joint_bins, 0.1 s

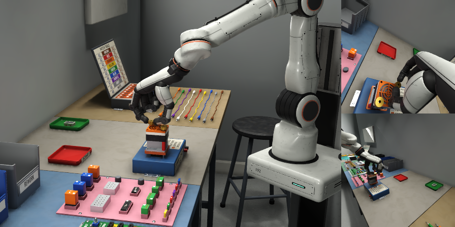R joints 15 -3 116 -56 62 61, 521 -225 952, 0 0 -100, 31 -95 0, 8, tips 28 46 155, 25 87 157, 9 63 90, -14 59 80, -31 59 73. Torso joints 387. Base. Camera 1483 868 1434, -66 -69 -29, -73 69 1

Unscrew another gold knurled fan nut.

126 135 120 124 137 135 13 127 127 128 128 128 128 128 127 133 128 127 131 128 127 130 128 128 128 128
